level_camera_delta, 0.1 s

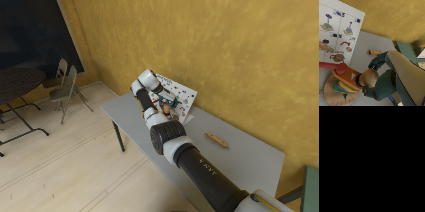R 49 460 569, 0 100 0, 99 0 13, 46, tips 15 16 124, 24 77 125, 6 77 125, -10 42 56, -22 41 51. Base. Camera 721, 0 63 78, 100 0 0

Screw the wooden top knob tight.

R500500499500465500502t500499500i500501500m500501500r500499502l500499501 B500500500
